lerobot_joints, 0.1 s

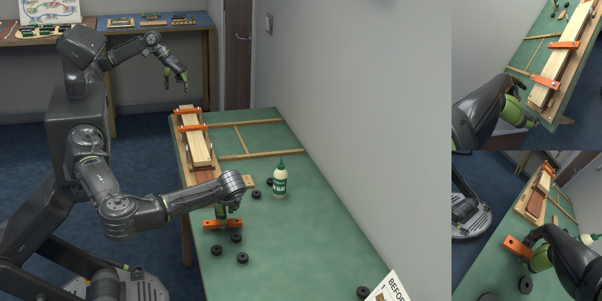R joints 74 75 -72 94 121 -78 -71, 415 -344 31, 0 0 -100, 7 100 0, 20, tips 15 31 123, 24 66 125, 6 66 124, -10 40 61, -21 40 56. L joints 134 98 -109 107 105 -81 -20, 371 437 151, 1 0 -100, -84 55 0, 49, tips 15 -3 125, 15 -90 126, 6 -44 74, -10 -40 66, -21 -39 60. Torso joints 332. Base. Camera 204 -1486 916, 17 86 -48, 98 -19 0
{"right_j1.pos": 73.6, "right_j2.pos": 75.4, "right_j3.pos": -72.5, "right_j4.pos": 94.2, "right_j5.pos": 120.7, "right_j6.pos": -78.1, "right_j7.pos": -70.9, "right_grip.pos": 21, "right_thumb_x.pos": 15.4, "right_thumb_y.pos": 30.5, "right_thumb_z.pos": 123.4, "right_index_x.pos": 23.6, "right_index_y.pos": 65.7, "right_index_z.pos": 124.9, "right_middle_x.pos": 6.3, "right_middle_y.pos": 65.7, "right_middle_z.pos": 124.4, "right_ring_x.pos": -9.9, "right_ring_y.pos": 40.2, "right_ring_z.pos": 61.4, "right_little_x.pos": -20.9, "right_little_y.pos": 39.8, "right_little_z.pos": 55.7, "left_j1.pos": 134.0, "left_j2.pos": 97.9, "left_j3.pos": -108.5, "left_j4.pos": 107.2, "left_j5.pos": 105.3, "left_j6.pos": -80.7, "left_j7.pos": -20.4, "left_grip.pos": 51, "left_thumb_x.pos": 15.1, "left_thumb_y.pos": -2.9, "left_thumb_z.pos": 124.5, "left_index_x.pos": 15.4, "left_index_y.pos": -90.3, "left_index_z.pos": 125.7, "left_middle_x.pos": 6.3, "left_middle_y.pos": -43.6, "left_middle_z.pos": 74.1, "left_ring_x.pos": -10.1, "left_ring_y.pos": -40.0, "left_ring_z.pos": 65.7, "left_little_x.pos": -21.0, "left_little_y.pos": -38.8, "left_little_z.pos": 59.6, "t1.pos": 332.4, "forward.pos": 0.0, "left.pos": 0.0, "turn_left.pos": 0.0}

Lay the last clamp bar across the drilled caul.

{"right_j1.pos": 80.4, "right_j2.pos": 75.0, "right_j3.pos": -72.5, "right_j4.pos": 94.3, "right_j5.pos": 122.0, "right_j6.pos": -83.0, "right_j7.pos": -66.8, "right_grip.pos": 6, "right_thumb_x.pos": 17.5, "right_thumb_y.pos": 54.9, "right_thumb_z.pos": 114.1, "right_index_x.pos": 21.6, "right_index_y.pos": 50.4, "right_index_z.pos": 120.0, "right_middle_x.pos": 5.7, "right_middle_y.pos": 52.3, "right_middle_z.pos": 119.3, "right_ring_x.pos": -9.9, "right_ring_y.pos": 40.2, "right_ring_z.pos": 59.3, "right_little_x.pos": -20.9, "right_little_y.pos": 39.8, "right_little_z.pos": 53.7, "left_j1.pos": 134.0, "left_j2.pos": 97.9, "left_j3.pos": -108.5, "left_j4.pos": 107.2, "left_j5.pos": 105.3, "left_j6.pos": -80.7, "left_j7.pos": -20.4, "left_grip.pos": 51, "left_thumb_x.pos": 15.1, "left_thumb_y.pos": -2.9, "left_thumb_z.pos": 124.5, "left_index_x.pos": 15.4, "left_index_y.pos": -90.1, "left_index_z.pos": 125.7, "left_middle_x.pos": 6.4, "left_middle_y.pos": -43.4, "left_middle_z.pos": 73.3, "left_ring_x.pos": -10.2, "left_ring_y.pos": -40.1, "left_ring_z.pos": 65.8, "left_little_x.pos": -20.7, "left_little_y.pos": -38.7, "left_little_z.pos": 59.6, "t1.pos": 332.6, "forward.pos": 0.0, "left.pos": -0.1, "turn_left.pos": 0.0}
